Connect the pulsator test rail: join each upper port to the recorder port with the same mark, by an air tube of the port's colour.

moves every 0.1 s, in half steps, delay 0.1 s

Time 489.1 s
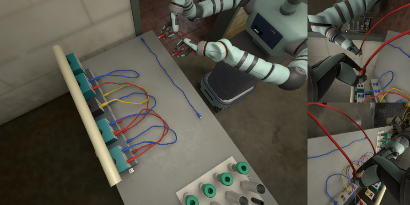C570 R506666395429570493546538420003t513528604i513550605m506538553e553681449 L520666369431571488547533418004t515474604i513451605m505462553e627645324

R514496483 L514498483
R510496492 L508496491
R506496499
L503498502
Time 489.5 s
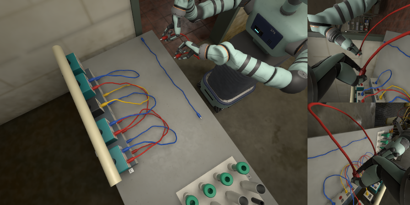C570 R507666392428569493545539420003t513528604i513550605m506538553e553681447 L522666366431571489547532418004t515474604i513451605m505462553e629646321

Lt500490497
hold
hold
hold
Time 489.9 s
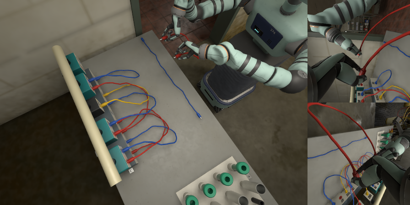C570 R507666392428569493545539420003t513528604i513550605m506538553e553681447 L522666366431571489547532418004t514474604i513451605m505462553e629646321

Re509508475
Re515512462
hold
L504496501499500502500
